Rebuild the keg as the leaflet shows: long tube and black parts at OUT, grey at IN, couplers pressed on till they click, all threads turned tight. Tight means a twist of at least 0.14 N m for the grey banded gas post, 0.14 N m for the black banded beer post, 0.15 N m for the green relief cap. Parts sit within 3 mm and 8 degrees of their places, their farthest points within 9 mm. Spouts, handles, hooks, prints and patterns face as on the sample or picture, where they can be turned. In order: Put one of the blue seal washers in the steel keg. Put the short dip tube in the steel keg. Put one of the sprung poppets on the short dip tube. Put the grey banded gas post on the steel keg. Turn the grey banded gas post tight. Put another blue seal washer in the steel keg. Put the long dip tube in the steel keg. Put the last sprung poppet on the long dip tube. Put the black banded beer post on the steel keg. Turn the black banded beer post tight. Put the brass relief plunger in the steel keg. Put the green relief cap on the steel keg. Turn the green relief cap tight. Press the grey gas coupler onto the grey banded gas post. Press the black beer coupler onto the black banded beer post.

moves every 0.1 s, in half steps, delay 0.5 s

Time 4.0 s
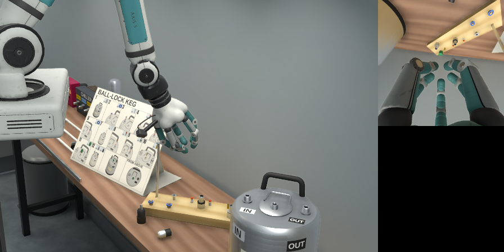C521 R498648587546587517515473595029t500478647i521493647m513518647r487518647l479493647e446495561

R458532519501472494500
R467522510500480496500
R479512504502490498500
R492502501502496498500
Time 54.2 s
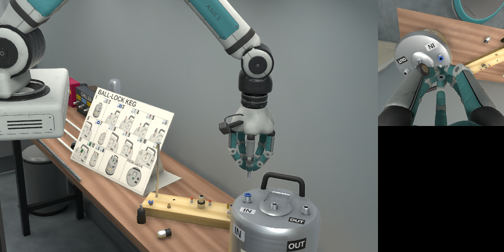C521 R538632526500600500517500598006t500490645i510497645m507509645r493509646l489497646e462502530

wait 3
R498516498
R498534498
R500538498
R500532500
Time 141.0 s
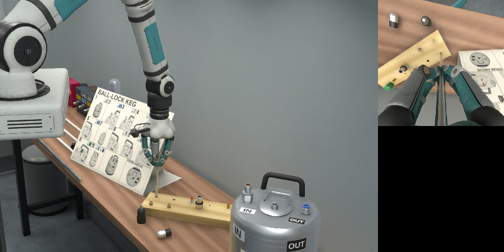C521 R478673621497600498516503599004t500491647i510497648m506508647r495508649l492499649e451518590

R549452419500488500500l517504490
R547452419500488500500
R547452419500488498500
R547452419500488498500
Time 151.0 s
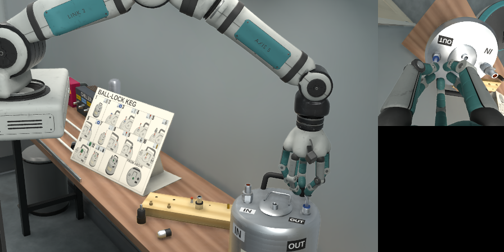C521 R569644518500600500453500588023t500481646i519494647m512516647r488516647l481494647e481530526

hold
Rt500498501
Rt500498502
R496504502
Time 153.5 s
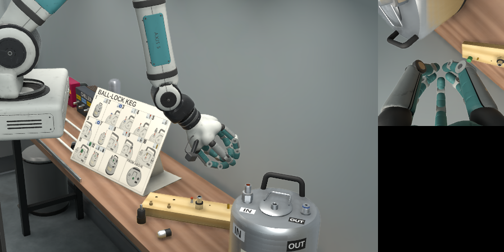C521 R526648566566573516480496598020t500482647i517494647m510515646r489515647l483494647e461503550

R475542560498506538500
R475540560494506538500
R475540560492506535500
R475536558490506531500
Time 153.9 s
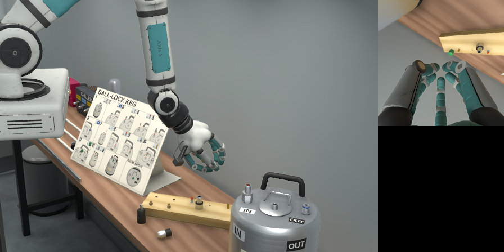C521 R517662585548585520487484598020t500482647i517494647m510515646r489515647l483494647e463509561

R478532550489506527500
R479530546489506523500
R481530546489508523500
R481528542490508521500
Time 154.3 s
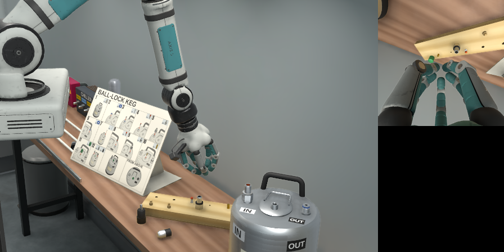C521 R512670597527595515496486599020t500482647i517494647m510515646r489515647l483494647e464515570

R487520529490504515500
R492510515495502509500
R495502506
R496500500500500500500
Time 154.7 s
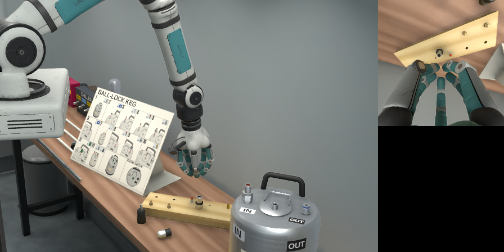C521 R507678608508600505503495600020t500482647i517494647m510515646r489515647l483494647e465524579

R498498498
hold
hold
hold
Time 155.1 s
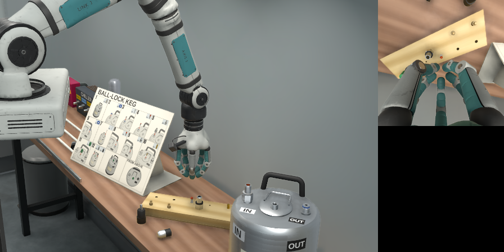C521 R505681613500600500506500600020t500482647i517494647m510515646r489515647l483494647e465529583

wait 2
R500520496
R500544496500498500500
R498560498500496500500
R498566498502494500500
R498564498
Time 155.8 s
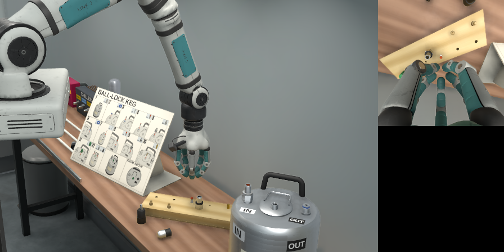C521 R505681613500600500505500600020t500482647i517494647m510515646r489515647l483494647e465529583

R498552498
R498536498
R498522498
R498510498
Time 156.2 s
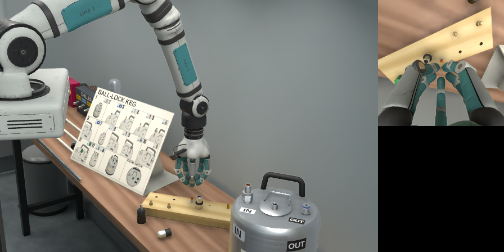C521 R505692612500600500503500600020t500482647i517494647m510515646r489515647l483494647e469540585

hold
hold
Rt500502500i498500500m499499500r501498500l502501500
Rt500506500i495501500m497496500r503495500l505502500
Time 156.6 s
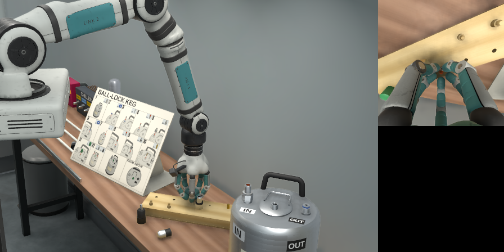C521 R505703612500600500502500600020t500482647i517494647m510515646r489515647l483494647e471548586

Rl505502500
Rt500506500i495502500m497496500r504495500l506502500
Rt500501499i499501499m499499499r501498499l502501499
Rt500505497i494502497m497495497r504494496l507502496
Rt500502499i498501500m499499500r501498499l502501499
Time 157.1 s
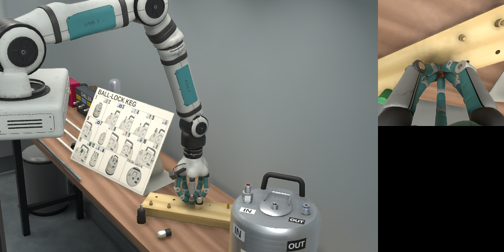C521 R505704612500600500502500600017t500484647i516495647m510514647r490513647l485495647e471549586

Ri499500500m499499500r502498499l502501499
Rt500503498i495502497m497496497r504495497l505501497
hold
Rt500504498i494502497m497495497
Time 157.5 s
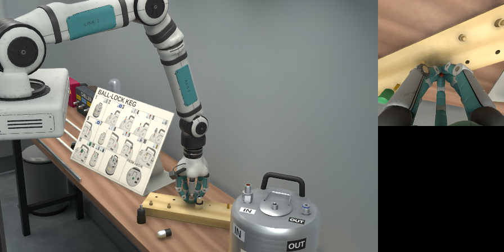C521 R505704612500600500502500600009t500488647i512496646m507511646r493510647l488496647e471549586

R500496498l505502498
R500482498r504495497
R498462498
R499444494
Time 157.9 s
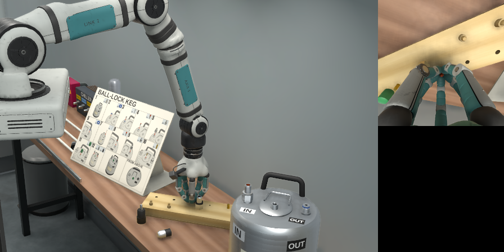C521 R505704612500600500502500600006t500490646i511497646m507509646r494509646l490497646e471549586

R504432486
R516428464
R525428438
R530432427
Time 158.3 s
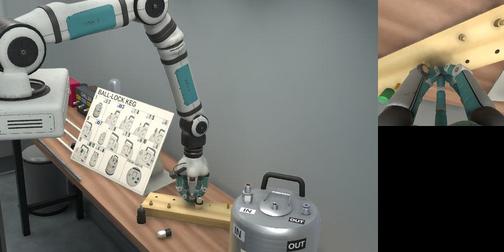C521 R505700612500600500502500600005t500490646i511497646m507509646r494508646l491497646e470545586

R533434423
R533436423
R531436423
R531436423
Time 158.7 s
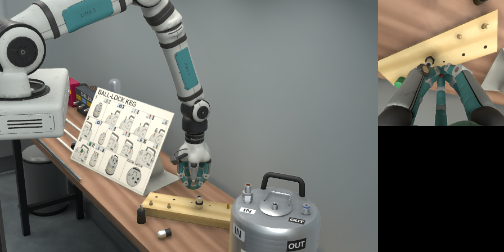C521 R508687607500600500502500600005t500490646i511497646m507509646r494508646l491497646e469531579

R533436423
R533438423
R531438423
R533436423
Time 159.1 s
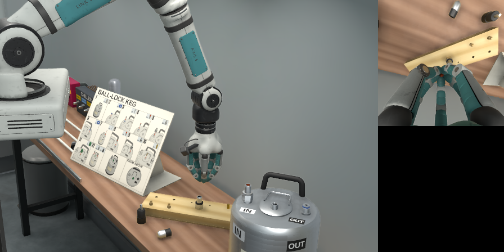C521 R515672590500600501502499600005t500490646i511497646m507509646r494508646l491497646e469520566

R533436423
R537440424
R541444422
R545450421
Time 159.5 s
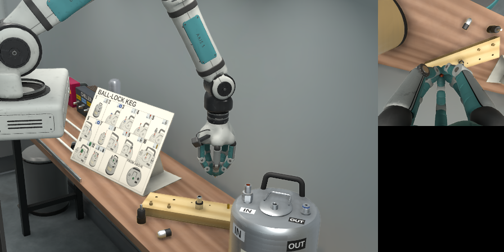C521 R523658573500600501502499600005t500490646i511497646m507509646r494508646l491497646e467511554

R551458421
R557464422
R563472423
R567480425
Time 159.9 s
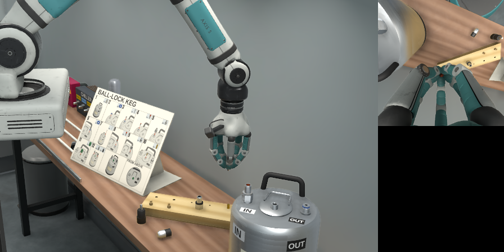C521 R531645556500600501502499600005t500490646i511497646m507509646r494508646l491497646e464505544

R571486427
R572492430
R572496432
R565498441
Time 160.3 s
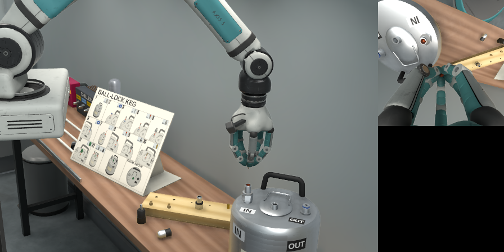C521 R543636539500600501502499600005t500490646i511497646m507509646r494508646l491497646e467507535

R552498451
R536498466
R522498480
R509498491i494502496m496496497l504501498
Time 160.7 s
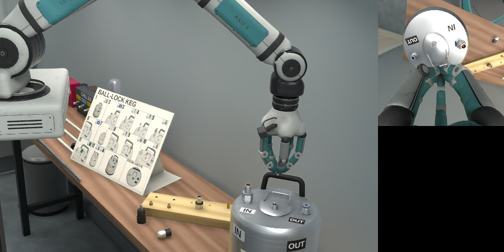C521 R560634523499600501502499600005t500490646i511497646m507509646r494508646l491497646e475518528

hold
hold
hold
hold
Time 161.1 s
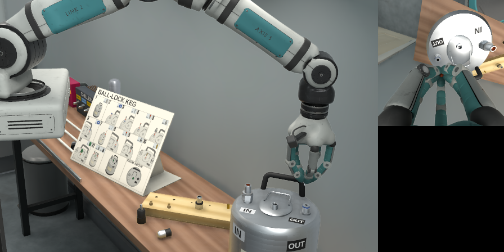C521 R571634513499600501502499600005t500490646i511497646m507509646r494508646l491497646e480527524

hold
R498498502
hold
hold
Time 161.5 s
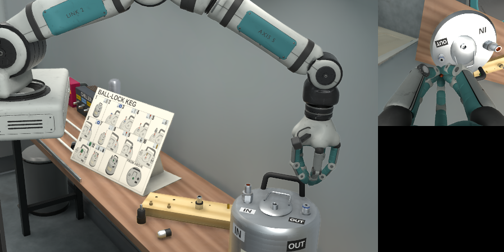C521 R571634513500600500502500600005t500490646i511497646m506509646r494508646l491497646e480527524

hold
R496514500
R496532500
R496540500
R496538500
R496532500
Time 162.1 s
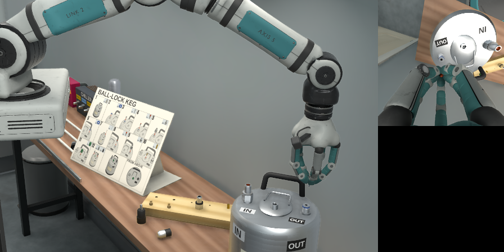C521 R571634513500600500502500600005t500490646i511497646m506509646r494508646l491497646e480527524

R496524500
R498516500
R498510498i495502497m498496497
R498510500
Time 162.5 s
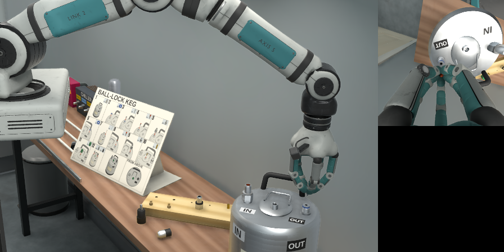C521 R571642513500600500502500600005t500490646i511497646m506509646r494508646l491497646e482531524

R496508500
R498504500
hold
hold
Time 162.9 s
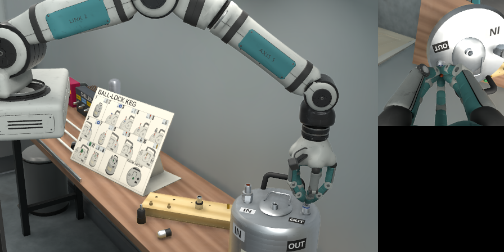C521 R571647513500600500502500600005t500490646i511497646m506509646r494508646l491497646e483533524

Rt500503499i496501498m498497499r503496498l503501498
R498500500500498500500t500501499i499501499m499499499r501499499l501500499
Rt500499500i501500500m500500499r500501500l499500500
Rm500501500
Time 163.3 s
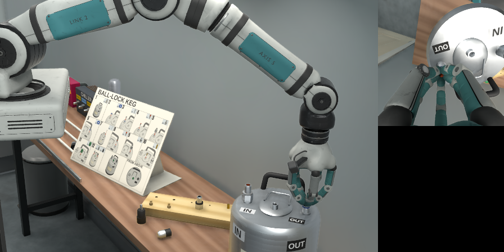C521 R571648513500600500502500600005t500490646i511497646m507509645r494508646l491497646e483534524

Rt500499500m501501500r499501500l499500500
Rt500499500i501500500m501501500l499499500
Rt500496500i503499500m502503500r498503500l496499500
Rt500494500i505498500m503504500r496505500l494498500
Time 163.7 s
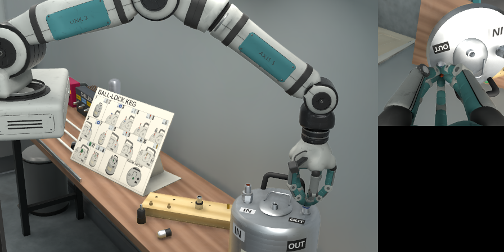C521 R571648513500600500501500600008t500489646i512496646m507510645r493509647l490497646e483534524

Ri504498500m502503501r497504500
hold
R496494500l498499501
R496476500i500500501
R494456501500498498500t500498500i502499500m501502500r499502500l497499500
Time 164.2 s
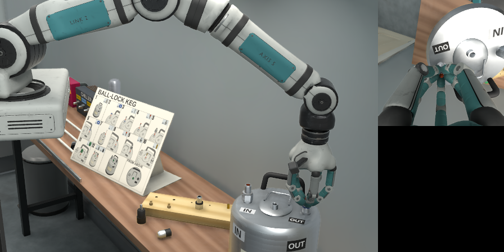C521 R571648513500600500501500600014t500485646i514496646m509513645r492512646l487496646e483534524

R478446514499498490500t500494500i505498500m503504500r497505500l495498500
R461446526498498482500t500492500i508498500m505506500r495506500l493498500
R446462536497498475500r496505500
R441484542497498472500
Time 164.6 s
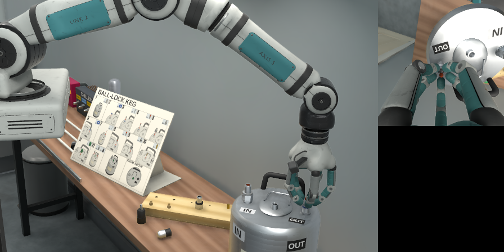C521 R571646513500600500501500600019t500482646i517494646m510515646r490514647l483495647e482533524

R438496547499498470500
R436500551500498468500
R436504553500498466500
R437510555502498466500
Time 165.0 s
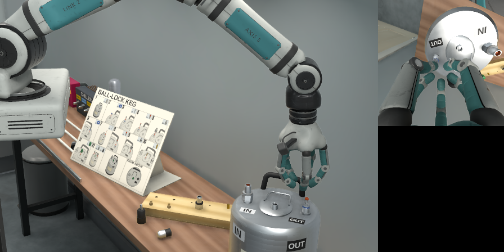C521 R564636518513599499500501600033t500475646i523493646m514519646r486519646l477493646e473515527

R441516558504496466500
R445520560506496464500
R448528567510496469500
R449536575511494473500
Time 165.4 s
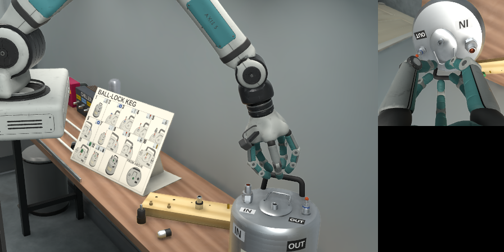C521 R551636529537593498499502600036t500474646i525492646m515521646r485521647l476492647e461501532

R453544579512494481500
R459548578511492491500
R461550576510492503500
R463550576509494513500
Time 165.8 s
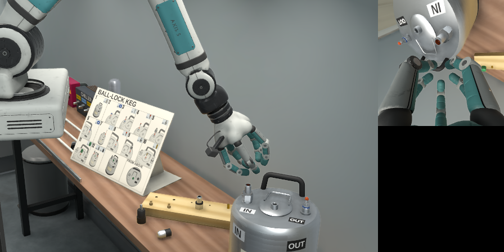C521 R539640543559580504496498600036t500474646i525492646m515521646r485521647l476492647e458498538

R467546575506494523500
R468544571502494532500
R470540567498494534500
R473538561494494534500
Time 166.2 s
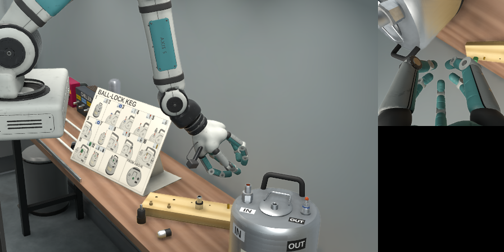C521 R530651561564576513491491599036t500474646i525492646m515521646r485521647l476492647e464505548

R475538560492496535500
R475536562492498535500
R473536563490496533500
R473536563488496533500
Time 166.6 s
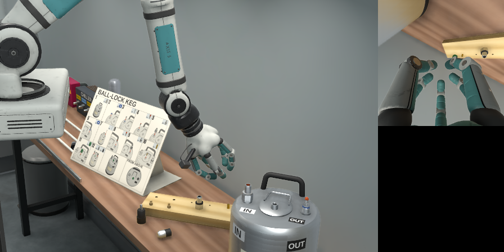C521 R522663580544589516489488599036t500474646i525492646m515521646r485521647l476492647e465510558

R475534558487498529500
R479530548487498525500
R484520532492498517500
R490512521495500511500
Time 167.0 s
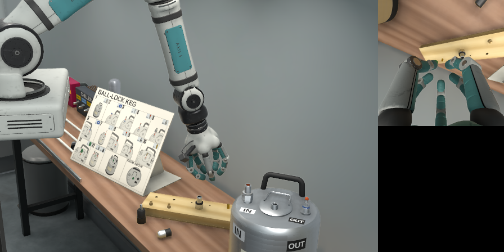C521 R516672594518598509489493599036t500474646i525492646m515521646r485521647l476492647e467517567

R493506509497500506500
hold
hold
hold
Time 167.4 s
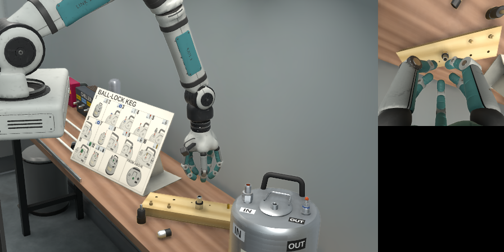C521 R512678603503600501489499599036t500474646i525492646m515521646r485521647l476492647e468526576

hold
hold
R500498496
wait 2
R498516498
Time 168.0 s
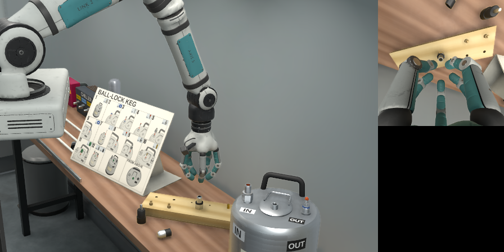C521 R511679604500600500489500599036t500474646i525492646m515521646r485521647l476492647e468528577

R498536498
R498554498
R498562498
R498560498
R498550498
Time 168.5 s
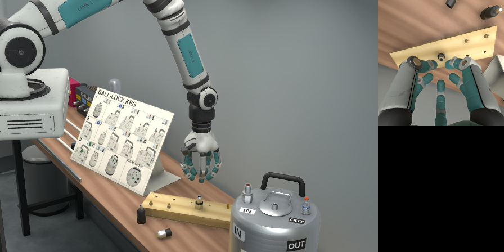C521 R511682604500600500489500599036t500474646i525492646m515521646r485521647l476492647e469529577

R498544498
R498540498
R498530498
R498518498
